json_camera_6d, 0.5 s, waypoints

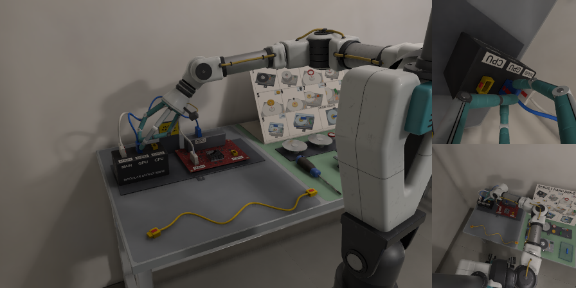R -225 2 1072, -61 79 11, -68 -44 -58, 29, tips 0 19 189, 19 12 201, -18 11 201. Base. Camera 607, 1 -89 -47
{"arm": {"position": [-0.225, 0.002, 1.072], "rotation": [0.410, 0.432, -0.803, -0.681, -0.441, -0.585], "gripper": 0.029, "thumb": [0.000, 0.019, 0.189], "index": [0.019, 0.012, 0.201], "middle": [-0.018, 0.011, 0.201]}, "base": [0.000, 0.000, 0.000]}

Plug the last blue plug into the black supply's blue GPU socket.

{"arm": {"position": [-0.226, 0.001, 1.071], "rotation": [0.410, 0.435, -0.802, -0.685, -0.434, -0.585], "gripper": 0.010, "thumb": [0.000, 0.011, 0.192], "index": [0.000, 0.003, 0.194], "middle": [-0.001, 0.002, 0.194]}, "base": [0.000, 0.000, 0.000]}
